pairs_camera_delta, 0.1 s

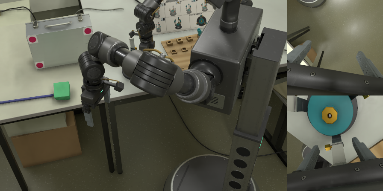R 17 -203 2127, 4 70 72, 28 -70 66, 80. L -155 54 1371, 3 70 71, -42 66 -63, 110. Base. Camera 1494, -3 -70 -71

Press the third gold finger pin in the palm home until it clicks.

R: position x=+1 y=+2 z=+1 grip=-37 | L: position x=+0 y=+0 z=+0 | base forward=+0 left=+0 turn_left=+0.0
